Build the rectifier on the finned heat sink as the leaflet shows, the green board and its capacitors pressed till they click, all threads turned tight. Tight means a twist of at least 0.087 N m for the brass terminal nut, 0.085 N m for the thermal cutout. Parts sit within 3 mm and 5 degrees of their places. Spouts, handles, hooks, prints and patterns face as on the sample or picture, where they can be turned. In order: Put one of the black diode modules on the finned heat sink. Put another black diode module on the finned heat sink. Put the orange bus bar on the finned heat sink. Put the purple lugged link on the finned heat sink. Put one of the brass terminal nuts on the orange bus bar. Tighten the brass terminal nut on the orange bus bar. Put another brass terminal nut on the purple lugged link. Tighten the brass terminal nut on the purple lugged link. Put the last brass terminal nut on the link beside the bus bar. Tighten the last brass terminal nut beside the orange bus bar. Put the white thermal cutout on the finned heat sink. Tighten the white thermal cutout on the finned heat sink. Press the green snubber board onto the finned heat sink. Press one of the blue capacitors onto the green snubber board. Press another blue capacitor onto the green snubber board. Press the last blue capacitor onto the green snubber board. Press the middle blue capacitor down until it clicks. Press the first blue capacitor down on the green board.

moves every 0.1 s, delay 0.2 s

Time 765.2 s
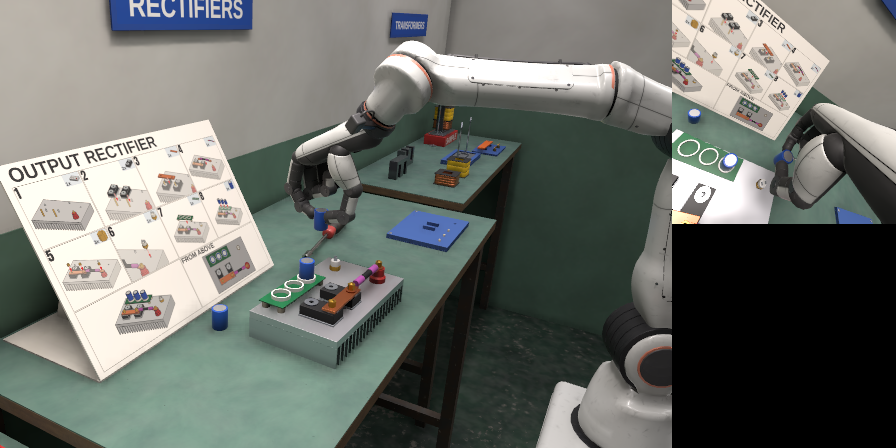C520 R497585476501600501417500556008t525545654i525585656m509564589r486561579l469559572e629529448

R485504454499484501500
R488510462498487501500
R492514474498491501500
R496516488
R499515497
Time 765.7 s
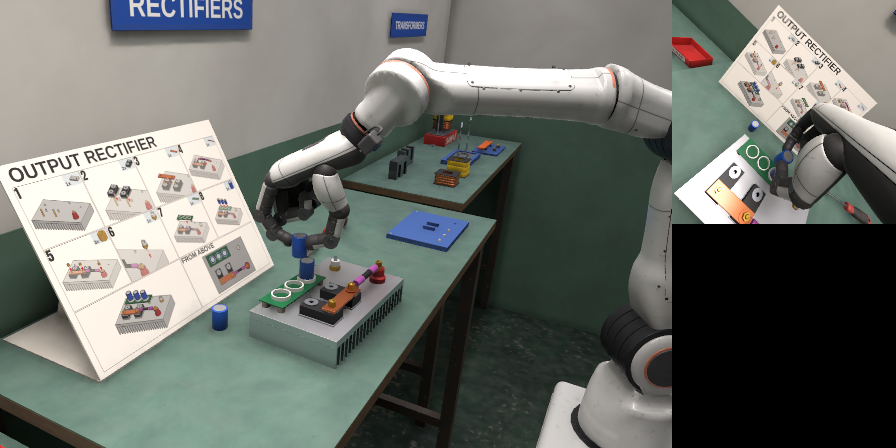C520 R489587452501600501404500527008t525545654i525585656m509564589r486561579l469559572e626529447

R501513502
R501509502499500500500
R501506501
R501505501
hold
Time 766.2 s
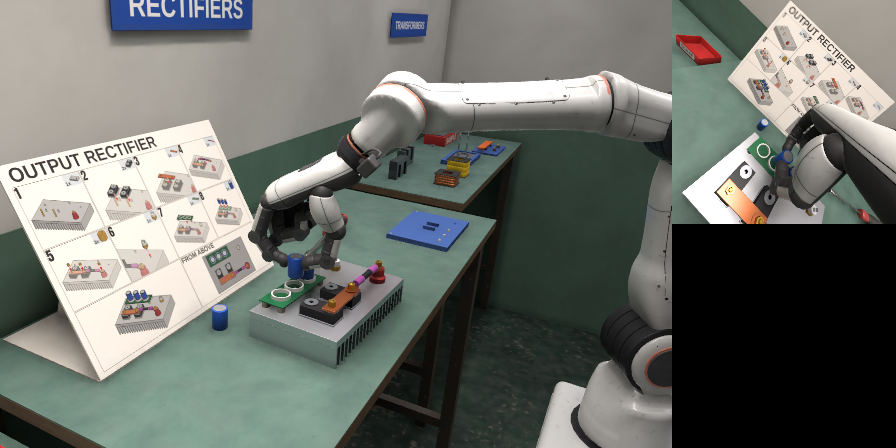C520 R489594450500600500403500525008t525545654i525585656m509564589r486561579l469559572e626529447

hold
R501499500
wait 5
R501499501
hold
hold
R501499501
hold
hold
R500501501
R500504501
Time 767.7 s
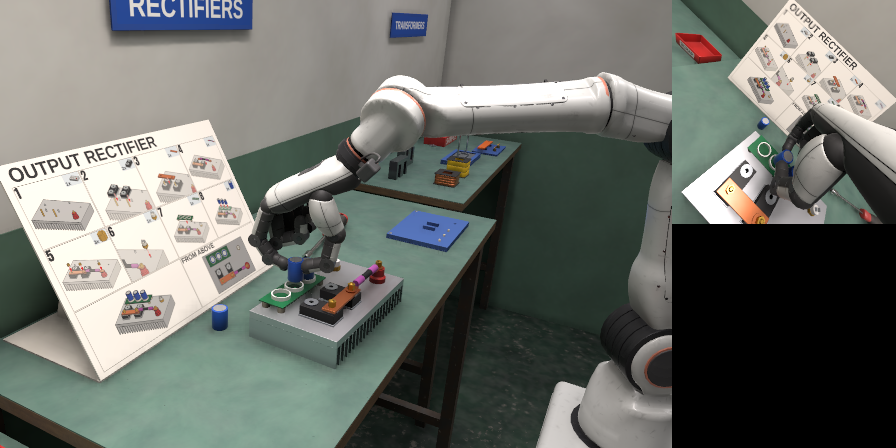C520 R489595451500600500403500525008t525545654i525585656m509564589r486561579l469559572e626529447

R500504501
R501503500
R502502500
R501502500
R501501501
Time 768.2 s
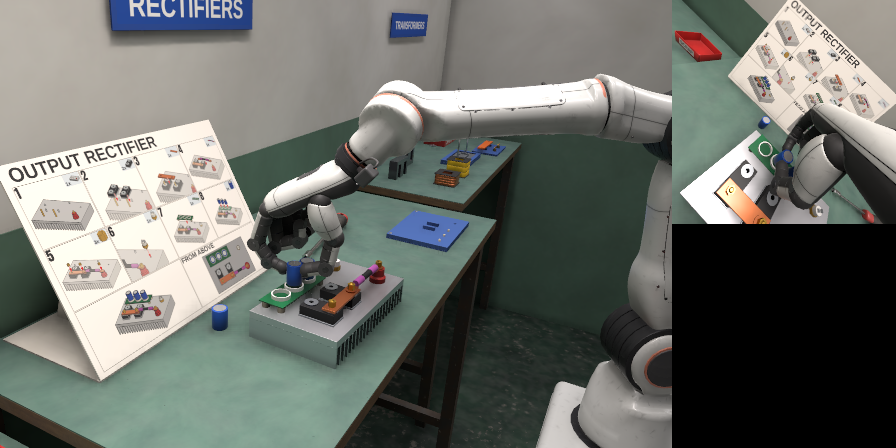C520 R489597451500600500403501525008t525545654i525585656m509564589r486561579l469559572e625529447

R501502501
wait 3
Rt500505499i501495498
R501499500t500501500i500499500
Rt500499500i500501500
Rt500498499i500501499
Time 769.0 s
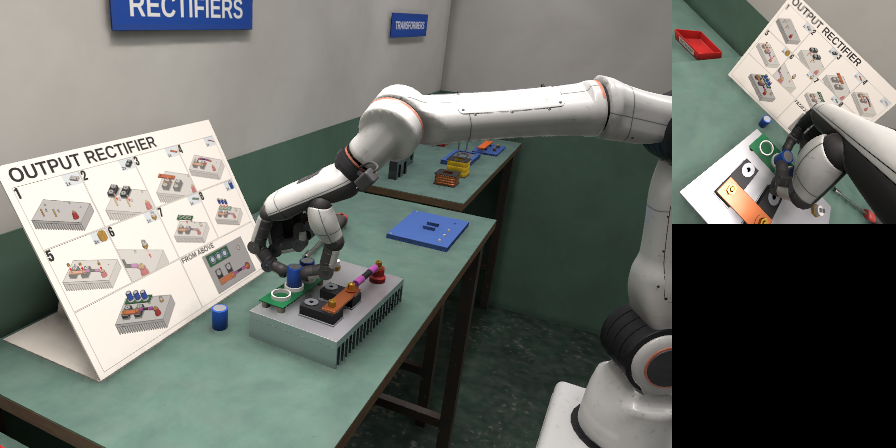C520 R489598451500600500403500525008t525545654i525585656m509564589r486561579l469559572e626529447

Rt500498499i500502499
Rt500497500i500503500
hold
Rt500499500i499503500m500499505r500498503l501498503
Rm500498510r500499505l500499505
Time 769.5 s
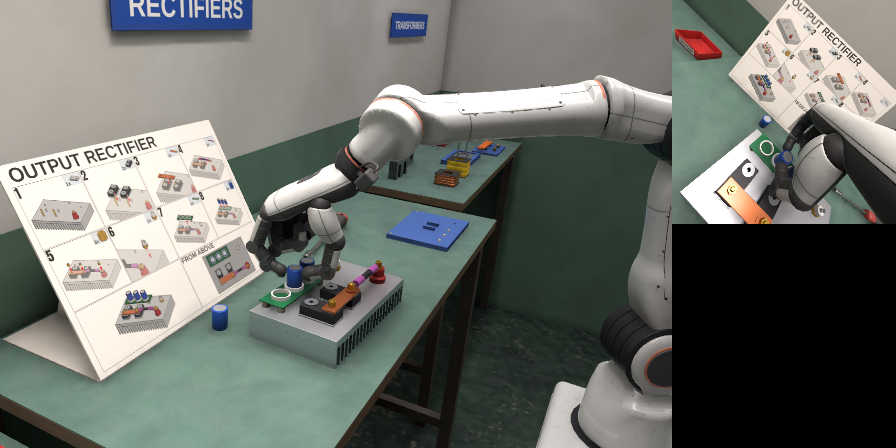C520 R489598451500600500403500525013t525542654i525589656m509564589r486561579l469559572e626529447

Rt500501500m500497511r500496507l501496506
Rm500499509r500498508l501498507
Rm500500506r500500505
R501497501r500501505l500501504
R501494501m500500502r500500503l501500503
